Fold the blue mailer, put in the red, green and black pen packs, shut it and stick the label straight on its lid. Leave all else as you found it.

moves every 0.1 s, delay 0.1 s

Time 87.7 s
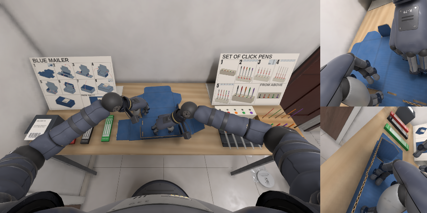C554 R502664326499600506400499497053t515513624i524583625m506578625r490540564l479539558e594602289 L474645342498600503427501431023t515472624i523435625m506435625r490459566l479461560e394608276 E500554

Rt500510499i500495500m500499500r500500497l500500498 L495503521500519500500
Rt500508499i500496500m500501500l500500498 L496503522500519500500
Rt500507500m500502501r500500497l500500498 L496503522500520500500
Rt500505500i500497500r500501498l500501498 L496503522500520501500
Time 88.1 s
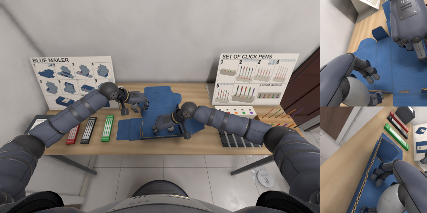C554 R502665326499600506400499497053t515512624i524583625m506576624r490540561l479540555e594602289 L472646350499600504411501454023t515472624i523435625m506435625r490459566l479461560e395603283 E500554

Rt500505500m500502500l500501499 L495503522500519501500
Rt500504500i500498501m500502500r500501501l500500501 L496503521500519500500
Rr500500502 L497503518501517500500
Rt500506500l500499502 L498502511
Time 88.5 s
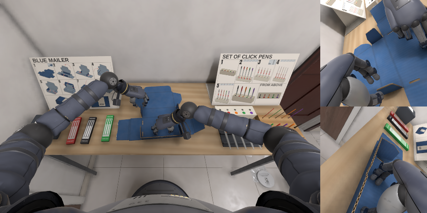C554 R502665326499600506400499497054t515511624i524582625m506579625r490541560l479540555e594602289 L471646359500600505402501481023t515472624i523435625m506435625r490459566l479461560e400599291 E500554

Rt500508500i500497500m500499500 L499501504500503500500
Rt500509500m500498500r499501499l500501499
Rr499501498
Rl501501498
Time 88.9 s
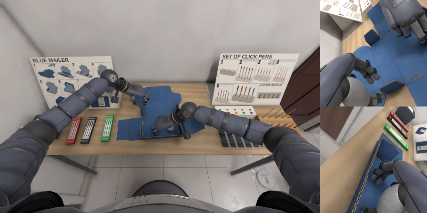C554 R502665326499600506400499497054t515511624i523583625m506578625r490541561l478540555e594602289 L470646360500600506401501487023t515472624i523435625m506435625r490459566l479461560e402598293 E500554

Rt500508500r500500498
Rt500507500i500497501m500501500r500500499 L500504502
Rt500506500r500500501
Rt500505500i500498501l500499501
Rm500501500r500500502l500499502
